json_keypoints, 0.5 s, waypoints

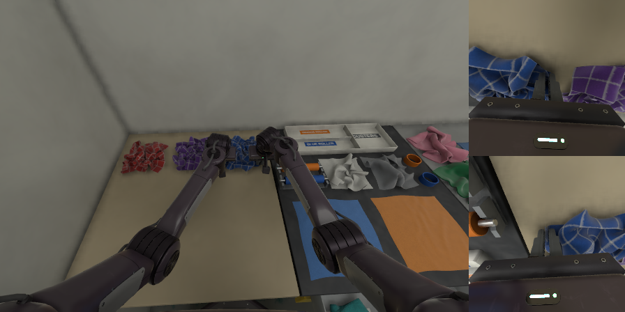R 668 -109 816, 31 2 -95, -5 100 0, 7. L 673 51 816, 41 0 -91, 0 100 0, 6. Base. Head 0 49. Camera 134 0 1465, 66 0 -75, 0 -100 0
{"right": {"points": [630.5, -111.6, 929.7, 668.7, -122.9, 815.6, 667.2, -95.5, 815.7]}, "left": {"points": [623.9, 51.0, 925.6, 673.2, 64.1, 816.2, 673.3, 38.2, 816.2]}, "base": [0.0, 0.0, 0.000], "head": [0.001, 0.849]}

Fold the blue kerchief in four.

{"right": {"points": [629.9, -112.0, 930.7, 667.4, -121.6, 816.5, 666.1, -97.2, 816.6]}, "left": {"points": [622.1, 52.4, 925.7, 671.0, 64.0, 816.2, 671.0, 41.2, 816.1]}, "base": [-0.3, 0.1, 0.000]}
